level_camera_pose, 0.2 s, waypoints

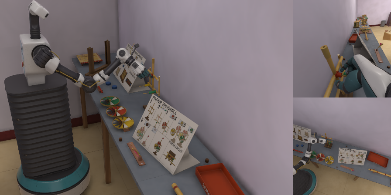R 26 869 1950, 67 71 24, 34 0 -94, 16, tips 15 25 125, 15 69 126, 6 44 74, -10 40 66, -21 39 60. Base. Camera 1917, 0 47 88, 100 -1 0
R506717737567571524534500406016t500500500i500500500m500500500r500500500l500500500 B500500500

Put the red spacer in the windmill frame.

R505717737567571524534500406015r500501501l501500499
